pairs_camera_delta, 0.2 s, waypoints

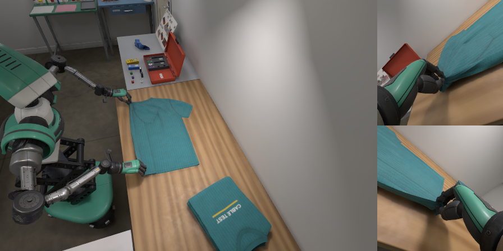R -270 255 1187, 31 54 78, 90 -43 -6, 0, tips 17 47 121, 25 58 126, 5 55 125, -12 50 122, -28 52 109. L -449 -175 1560, 32 53 78, -90 44 7, 0, tips 20 -50 121, 25 -59 127, 4 -49 123, -12 -49 122, -28 -51 109. Base. Camera 1100, 4 -67 -74

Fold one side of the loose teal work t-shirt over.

R: position x=-9 y=+4 z=+1 rotation rx=+0.0 ry=+0.3 rz=-0.3 thumb thumb_x=+3 thumb_y=+27 thumb_z=-16 index index_x=-5 index_y=-21 index_z=-9 middle middle_x=+0 middle_y=-11 middle_z=-5 ring ring_x=+0 ring_y=+0 ring_z=+0 little little_x=+0 little_y=+0 little_z=+0 | L: position x=-9 y=+4 z=+1 rotation rx=+0.1 ry=+0.6 rz=-0.5 thumb thumb_x=+0 thumb_y=-24 thumb_z=-15 index index_x=-6 index_y=+25 index_z=-11 middle middle_x=+1 middle_y=+4 middle_z=-2 ring ring_x=+0 ring_y=-1 ring_z=+0 little little_x=+0 little_y=-1 little_z=+0 | base forward=+0 left=+0 turn_left=+0.0
